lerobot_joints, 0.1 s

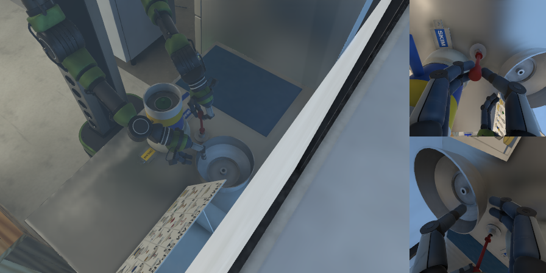R joints 5 19 45 93 -33 73, 682 -175 880, 44 25 -86, -75 -43 -50, 40, tips 0 -29 145, 12 28 146, -12 28 147. L joints -29 24 59 -18 -45 -151, 608 -38 926, 0 0 -100, 99 -15 0, 10, tips 0 13 144, 12 -14 146, -12 -15 146. Torso joints 821. Base. Camera 1004 -580 1844, -31 44 -85, 81 58 1
{"right_j1.pos": 5.1, "right_j2.pos": 19.2, "right_j3.pos": 45.2, "right_j4.pos": 93.3, "right_j5.pos": -32.9, "right_j6.pos": 72.7, "right_grip.pos": 32, "right_thumb_x.pos": 0.0, "right_thumb_y.pos": -28.9, "right_thumb_z.pos": 145.1, "right_index_x.pos": 11.5, "right_index_y.pos": 28.1, "right_index_z.pos": 146.5, "right_middle_x.pos": -11.5, "right_middle_y.pos": 28.0, "right_middle_z.pos": 146.6, "left_j1.pos": -28.6, "left_j2.pos": 23.5, "left_j3.pos": 58.7, "left_j4.pos": -18.3, "left_j5.pos": -45.4, "left_j6.pos": -151.3, "left_grip.pos": 8, "left_thumb_x.pos": 0.0, "left_thumb_y.pos": 12.9, "left_thumb_z.pos": 143.6, "left_index_x.pos": 11.5, "left_index_y.pos": -13.8, "left_index_z.pos": 145.9, "left_middle_x.pos": -11.5, "left_middle_y.pos": -14.6, "left_middle_z.pos": 145.9, "t1.pos": 820.6, "forward.pos": 0.0, "left.pos": 0.0, "turn_left.pos": 0.0}

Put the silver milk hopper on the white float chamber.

{"right_j1.pos": 5.0, "right_j2.pos": 23.3, "right_j3.pos": 34.2, "right_j4.pos": 103.7, "right_j5.pos": -33.8, "right_j6.pos": 60.3, "right_grip.pos": 28, "right_thumb_x.pos": 0.0, "right_thumb_y.pos": -25.9, "right_thumb_z.pos": 145.1, "right_index_x.pos": 11.5, "right_index_y.pos": 24.1, "right_index_z.pos": 146.5, "right_middle_x.pos": -11.5, "right_middle_y.pos": 24.0, "right_middle_z.pos": 146.6, "left_j1.pos": -27.0, "left_j2.pos": 18.9, "left_j3.pos": 69.9, "left_j4.pos": -18.3, "left_j5.pos": -52.5, "left_j6.pos": -151.1, "left_grip.pos": 0, "left_thumb_x.pos": 0.0, "left_thumb_y.pos": -16.2, "left_thumb_z.pos": 126.6, "left_index_x.pos": 11.5, "left_index_y.pos": 11.3, "left_index_z.pos": 132.9, "left_middle_x.pos": -11.5, "left_middle_y.pos": 10.7, "left_middle_z.pos": 133.7, "t1.pos": 820.6, "forward.pos": -0.1, "left.pos": -0.1, "turn_left.pos": 0.0}
